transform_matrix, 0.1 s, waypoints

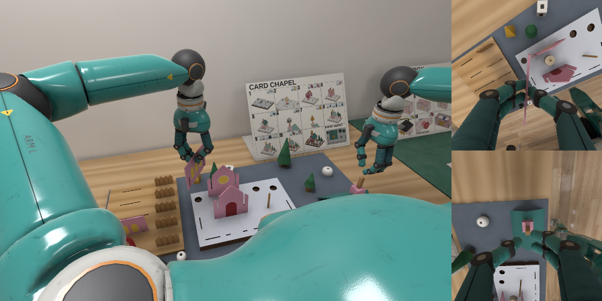R 365 -336 988, 1 0 -100, -100 0 -1, 13, tips 0 -16 146, 12 14 147, -12 15 147. L 461 122 1038, 2 3 -100, -53 -85 -4, 0, tips 0 8 145, 12 -7 147, -12 -7 146. Base. Camera -69 156 1429, 80 -18 -58, -24 -97 -3
right matrix: -0.002 -1.000 0.010 0.365 -1.000 0.002 -0.003 -0.336 0.003 -0.010 -1.000 0.988; gripper: 0.013; thumb: 0.000 -0.016 0.146; index: 0.012 0.014 0.147; middle: -0.012 0.015 0.147
left matrix: 0.849 -0.528 0.021 0.461 -0.528 -0.848 0.035 0.122 -0.001 -0.040 -0.999 1.038; gripper: 0.000; thumb: 0.000 0.008 0.145; index: 0.012 -0.007 0.147; middle: -0.012 -0.007 0.146
base: 0.000 0.000 0.000

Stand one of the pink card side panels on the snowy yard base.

right matrix: -0.008 -1.000 0.008 0.365 -1.000 0.008 -0.003 -0.336 0.003 -0.008 -1.000 0.989; gripper: 0.012; thumb: 0.000 -0.015 0.146; index: 0.012 0.013 0.146; middle: -0.012 0.014 0.147
left matrix: 0.965 -0.264 0.007 0.455 -0.264 -0.964 0.041 0.055 -0.004 -0.041 -0.999 1.058; thumb: 0.000 -0.006 0.138; index: 0.012 0.005 0.142; middle: -0.012 0.004 0.141
base: -0.001 0.000 0.000
